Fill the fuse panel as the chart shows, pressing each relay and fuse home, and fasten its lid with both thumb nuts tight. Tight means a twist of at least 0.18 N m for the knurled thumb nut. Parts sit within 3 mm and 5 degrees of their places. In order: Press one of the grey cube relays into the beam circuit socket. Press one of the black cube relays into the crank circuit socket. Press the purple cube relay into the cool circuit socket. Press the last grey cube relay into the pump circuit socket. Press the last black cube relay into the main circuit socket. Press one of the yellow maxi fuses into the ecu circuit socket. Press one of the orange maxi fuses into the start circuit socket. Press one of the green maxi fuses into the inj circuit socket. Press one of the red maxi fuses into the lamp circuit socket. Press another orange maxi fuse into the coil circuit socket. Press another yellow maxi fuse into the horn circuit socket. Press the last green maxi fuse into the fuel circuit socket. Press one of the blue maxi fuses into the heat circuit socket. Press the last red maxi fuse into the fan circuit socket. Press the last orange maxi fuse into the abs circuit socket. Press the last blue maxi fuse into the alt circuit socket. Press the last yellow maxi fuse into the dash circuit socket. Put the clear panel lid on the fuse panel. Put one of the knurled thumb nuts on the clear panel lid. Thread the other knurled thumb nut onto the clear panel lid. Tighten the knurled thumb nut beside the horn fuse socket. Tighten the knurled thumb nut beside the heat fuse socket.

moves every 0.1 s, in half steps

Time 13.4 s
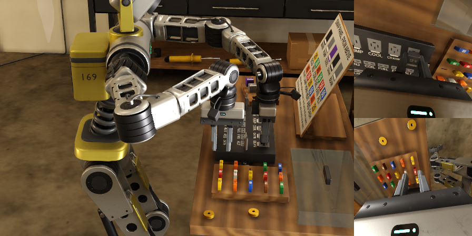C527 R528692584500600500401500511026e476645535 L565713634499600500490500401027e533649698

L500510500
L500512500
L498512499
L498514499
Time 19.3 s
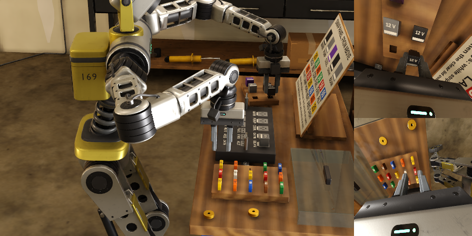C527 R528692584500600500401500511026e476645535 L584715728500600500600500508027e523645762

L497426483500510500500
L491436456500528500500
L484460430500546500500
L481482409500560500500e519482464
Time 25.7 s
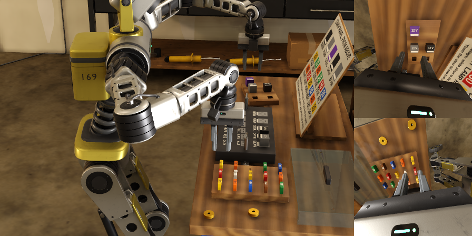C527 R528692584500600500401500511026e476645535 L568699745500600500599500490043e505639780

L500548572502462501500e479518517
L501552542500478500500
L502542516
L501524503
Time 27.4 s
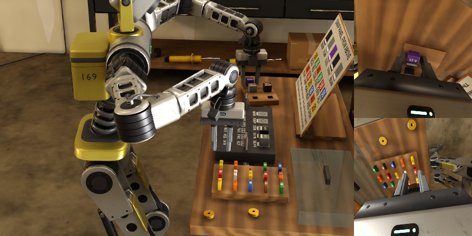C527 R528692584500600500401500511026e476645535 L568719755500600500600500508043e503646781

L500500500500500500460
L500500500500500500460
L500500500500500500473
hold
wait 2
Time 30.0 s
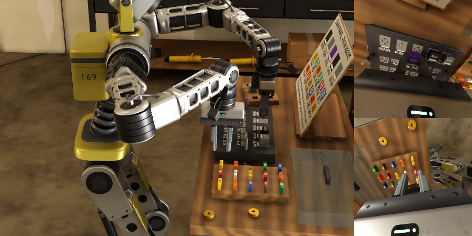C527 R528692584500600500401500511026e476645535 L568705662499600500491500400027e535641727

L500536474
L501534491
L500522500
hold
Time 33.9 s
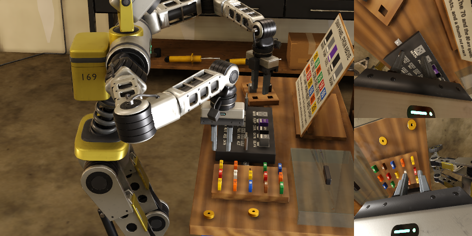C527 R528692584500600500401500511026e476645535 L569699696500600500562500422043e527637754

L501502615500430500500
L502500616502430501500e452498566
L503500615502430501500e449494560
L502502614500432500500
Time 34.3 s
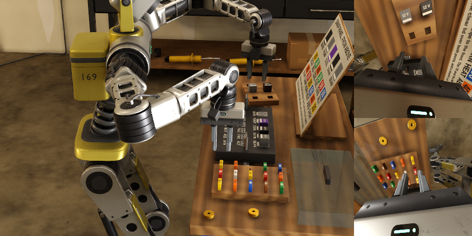C527 R528692584500600500401500511026e476645535 L569699721500600500593500464043e516636769

L501510608500434500500
L500530587502444501500
L501548560502458501500
L501548532502476501500
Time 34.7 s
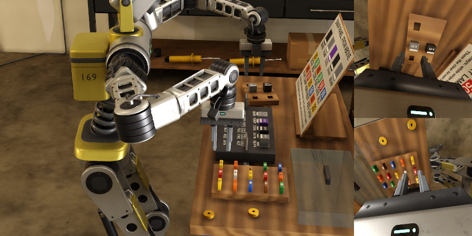C527 R528692584500600500401500511026e476645535 L569705739500600500600500504043e508640777

L501538513
L501522503
hold
hold
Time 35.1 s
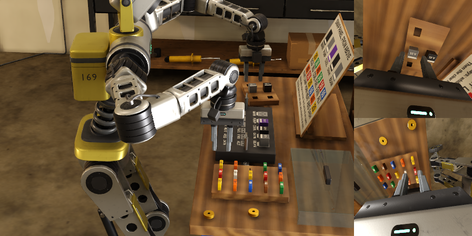C527 R528692584500600500401500511026e476645535 L569710741499600500600501508043e508642777

hold
L500508500
L500518500
L498530499
L499536497
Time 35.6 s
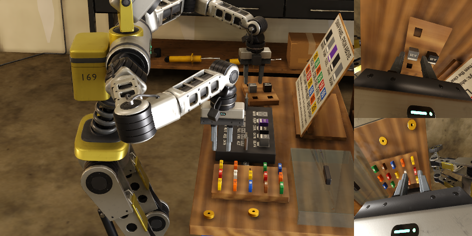C527 R528692584500600500401500511026e476645535 L569713741499600500600501508043e509643777

L501532498
L500524500
L500514500
L500506500
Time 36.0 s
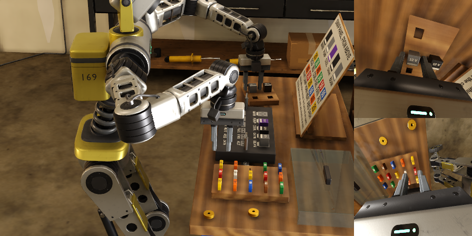C527 R528692584500600500401500511026e476645535 L569719741499600500600501508043e509646777

L500502500
L500502500501500498460
L500500500500500500460
L500500500500500500469
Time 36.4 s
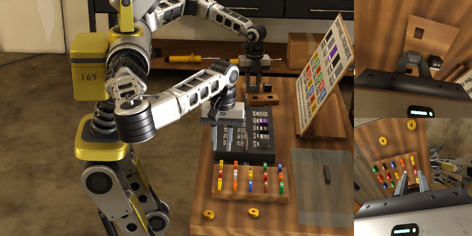C527 R528692584500600500401500511026e476645535 L569719741500600500600500508027e509646777

L500500500
hold
hold
L500482500
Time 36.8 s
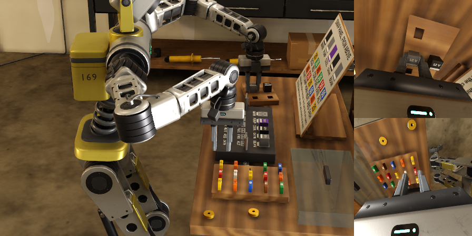C527 R528692584500600500401500511026e476645535 L569719741500600500600500508027e509646777

L501462498
L501436491500506500500e496468499
L501422477500516500500
L500438450500540500500
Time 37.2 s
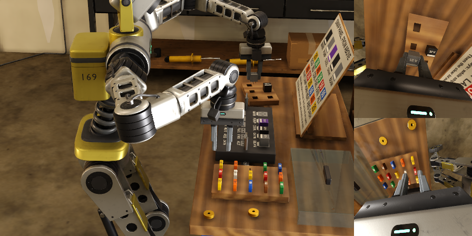C527 R528692584500600500401500511026e476645535 L569705737500600500600500499027e509640777

L499466425499560502500
L501488412500570500500
L501496405500574500500
L502500403500574500500
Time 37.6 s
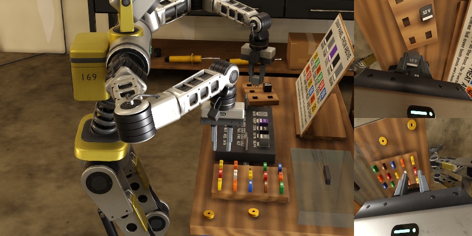C527 R528692584500600500401500511026e476645535 L569703718500600500586500449027e516639769

L502500403499574502500
L501502405499574502500e541496441
L501500405498572499500
L501498405498572499500
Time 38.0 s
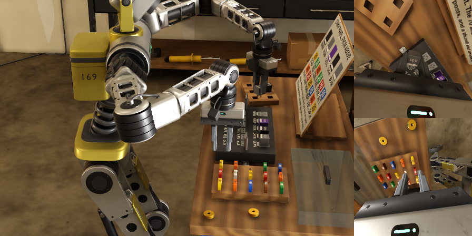C527 R528692584500600500401500511026e476645535 L569703697500600500547500412027e526638756

L502500406500574500500
L500500409500572500500
L501502415498566499500
L501514429498548499500
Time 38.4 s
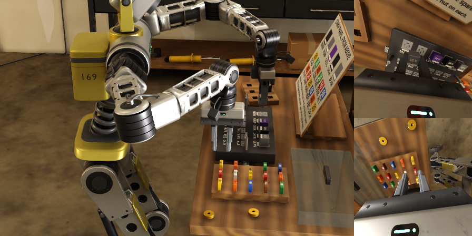C527 R528692584500600500401500511026e476645535 L570703678500600500498500400027e532640741

L501528448500528500500
L500536471500512500500
L499536490
L500524500
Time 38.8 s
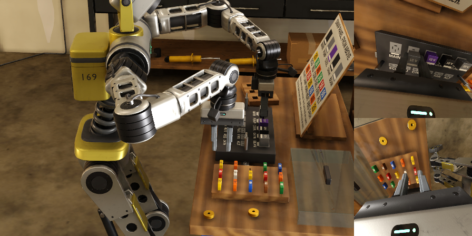C527 R528692584500600500401500511026e476645535 L570710673500600500489500401027e534644735

hold
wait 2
L500500500
L500504500
L498508499
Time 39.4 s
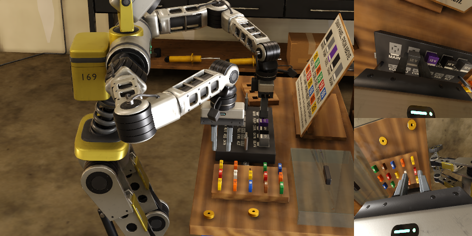C527 R528692584500600500401500511026e476645535 L570711673500600500490500401027e534645735

L498510499
L501510498
L503510499
L500510500
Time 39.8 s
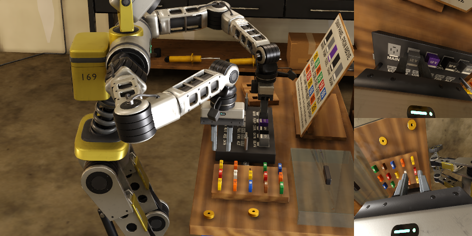C527 R528692584500600500401500511026e476645535 L570713673500600500490500401027e535646734

L500512500
L499516502
L500518500
L500516500
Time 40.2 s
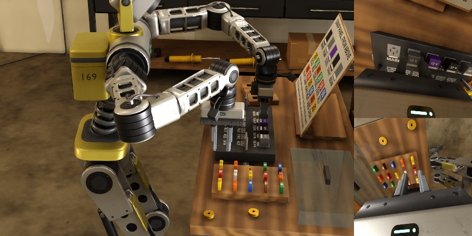C527 R528692584500600500401500511026e476645535 L570714673500600500490500401027e535646734

L500518500
L500518500
hold
hold
L500518500
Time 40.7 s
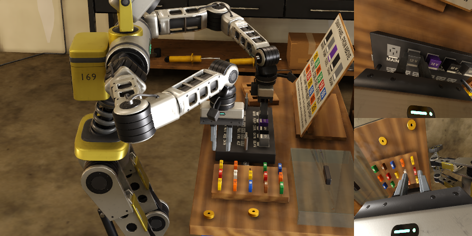C527 R528692584500600500401500511026e476645535 L570715673500600500490500401027e535647734

L500520500
L500520500
L500518500
hold
hold
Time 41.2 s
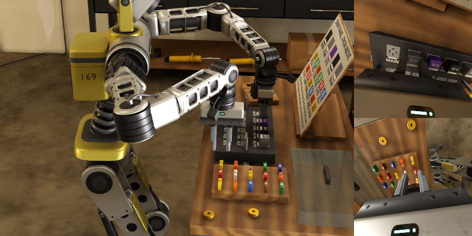C527 R528692584500600500401500511026e476645535 L570716673500600500490500401027e535647734

L500508500
L500502500500500500512
L500500500
hold
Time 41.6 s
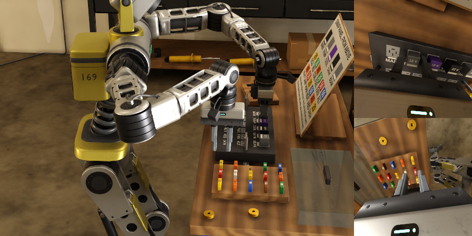C527 R528692584500600500401500511026e476645535 L570716673500600500490500401039e535647735

hold
L500496500
L500484500e499482497
L499468502e498478503
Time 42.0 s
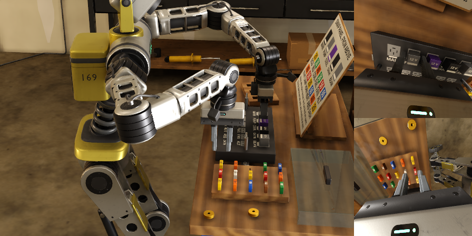C527 R528692584500600500401500511026e476645535 L570715673500600500490500401039e535646734

L501454513500496500500e495478516
L505450529499486502504e492476526
L511466553500468500500e489476536
L516484570500450500500e483488551
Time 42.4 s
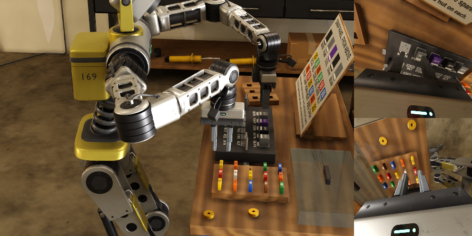C527 R528692584500600500401500511026e476645535 L571705681500600500506500400043e533640740

L517498583500436500500e480496556
L517500590500430500500
L516502592500428500500
L519500591500428500500
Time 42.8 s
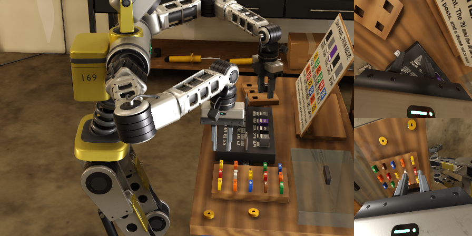C527 R528692584500600500401500511026e476645535 L574705698500600500549499413043e528640752

L519500591502428501500
L518500593502428501500
L518500593500430500500
L519500591500430500500
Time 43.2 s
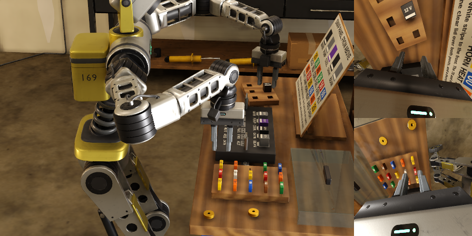C527 R528692584500600500401500511026e476645535 L578705718500600500587500451043e522640762

L517500590500428500500
L517502588500432500500e481498526
L515506579500444500500
L513512564500458500500
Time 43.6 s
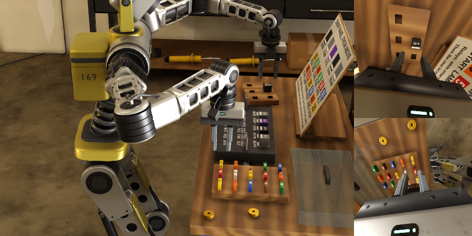C527 R528692584500600500401500511026e476645535 L582706738500600499600500501043e518641768

L509522542502476501500
L504528519
L501520506501498498500
hold
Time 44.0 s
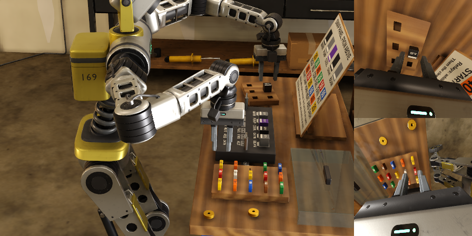C527 R528692584500600500401500511026e476645535 L583710742500600500600500509043e517643769

hold
hold
L501508498500502500500
L501516498
L501530498
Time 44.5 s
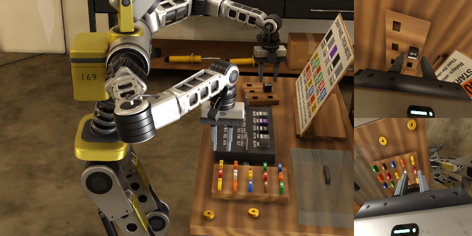C527 R528692584500600500401500511026e476645535 L583712742500600500600500508043e517644769

L502536501
L500532500
L500522500
L500514500
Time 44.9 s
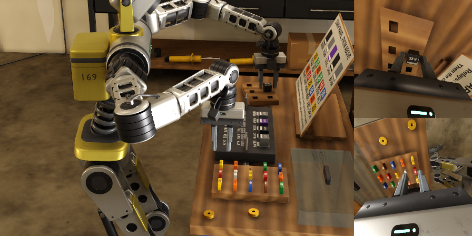C527 R528692584500600500401500511026e476645535 L583718742500600500600500508043e518647768

L500508500
hold
hold
L500500500500500500460
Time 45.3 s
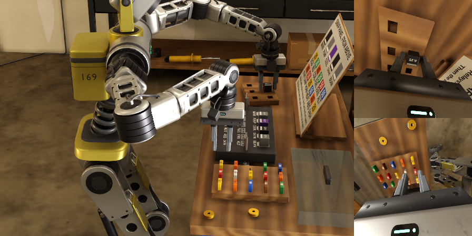C527 R528692584500600500401500511026e476645535 L583719742500600500600500508043e518647768

L500500500500500500460
L500500500500500500473
hold
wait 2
L500484500
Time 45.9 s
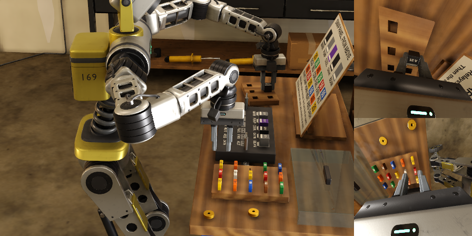C527 R528692584500600500401500511026e476645535 L583719742500600500600500508027e518647768

L499464497500502500500
L498436492500508500500
L496422481500518500500
L491438458500538500500
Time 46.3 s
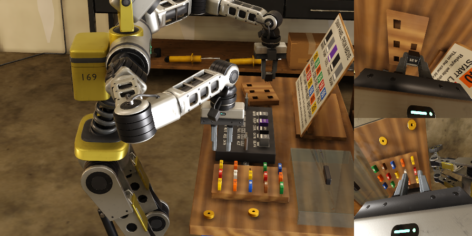C527 R528692584500600500401500511026e476645535 L582705739501600500600499498027e517642769

L486466438502560501500e511478483
L485486425500572500500e516488479
L484496422499572502500e518494476
L482500421499572502500
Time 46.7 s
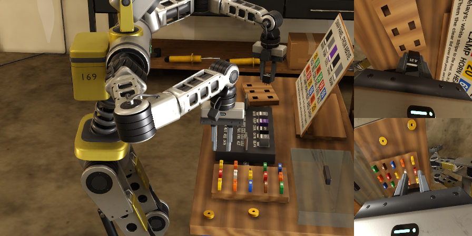C527 R528692584500600500401500511026e476645535 L579703723500600500586500449027e520639765

L483500424500572500500
L483500424500572500500
L484500422500572500500
L482500421500572500500
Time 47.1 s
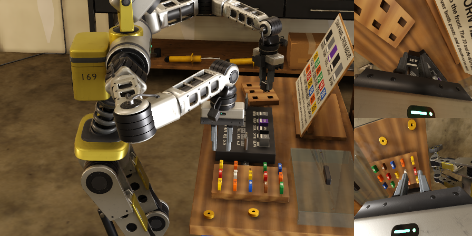C527 R528692584500600500401500511026e476645535 L576703709500600500553500415027e525639758

L481500423499572502500
L483500424497572501500
L485504428498566499500e520500458
L487516439500548500500e518498459
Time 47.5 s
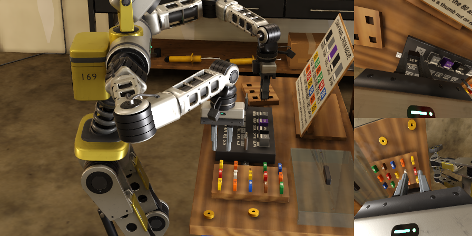C527 R528692584500600500401500511026e476645535 L572703691500600500498500400027e529640750

L490528453500528500500e515510467
L495536475500514500500
L498534492
L500522500
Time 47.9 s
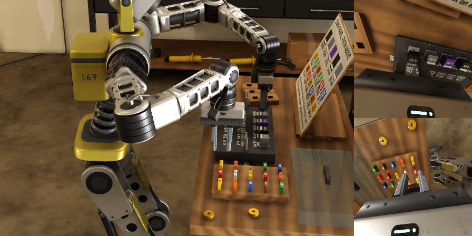C527 R528692584500600500401500511026e476645535 L571710686500600500489500401027e531643745

hold
hold
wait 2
L500502500
L500506500
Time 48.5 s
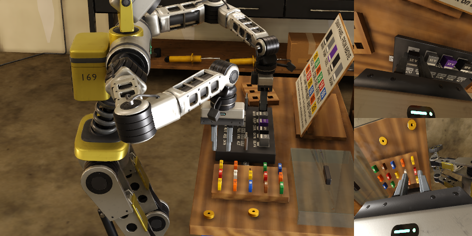C527 R528692584500600500401500511026e476645535 L571711686500600500489500401027e532643745

L500510500
L500512500
L500512500
L500510500
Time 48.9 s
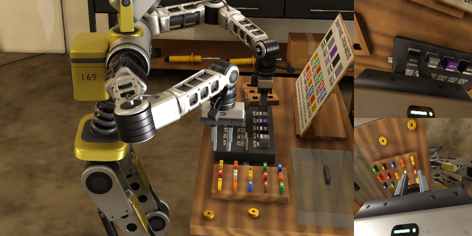C527 R528692584500600500401500511026e476645535 L571713686500600500489500401027e532644745

L500512500
L500514500
L500516500
L500520500
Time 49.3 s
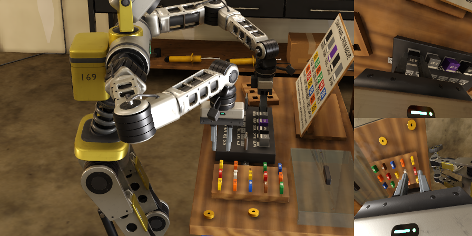C527 R528692584500600500401500511026e476645535 L571714686500600500489500401027e532645745

L500522500
L500524500
L500522500
hold
hold
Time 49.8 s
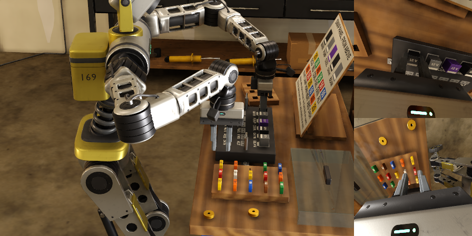C527 R528692584500600500401500511026e476645535 L571715686500600500489500401027e532646744

L500508500
L500502500500500500512
L500500500
hold
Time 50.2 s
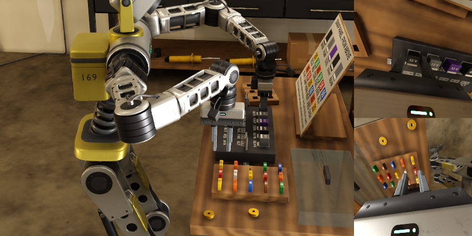C527 R528692584500600500401500511026e476645535 L571715686500600500489500401039e532646745

hold
R501500503 L500496500
R502502511 L500484500
R502506526 L500464500
R504512548 L500432500
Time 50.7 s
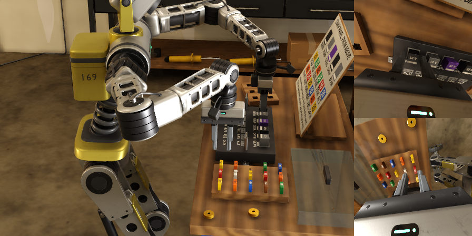C527 R529693586500600500401500511026e478643536 L571712686500600500489500401039e532644745

R507522569 L499406504
R508536575 L498398525
R507550569 L494408549
R505562551 L489436582e464470562
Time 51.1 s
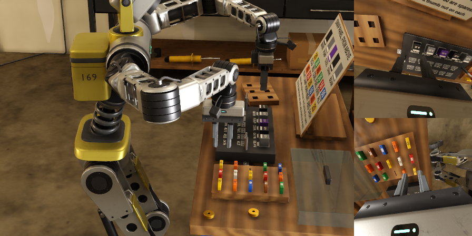C527 R530700601500600499401500511026e492635541 L570691691500600500489500401039e528635750

R503564531 L488468609e453484579
R501552513 L485488624
R499534504e507520497 L486498627
R500516500 L486500627
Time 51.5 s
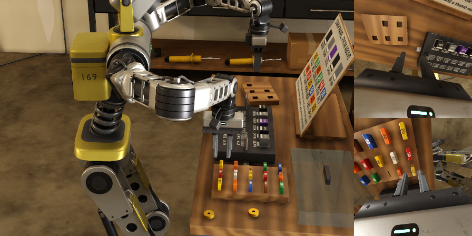C527 R530711605500600499401500511026e498637543 L568687716500600500489500401039e517634768

L484500626
L486500620
R500500500 L488500609
L492500581
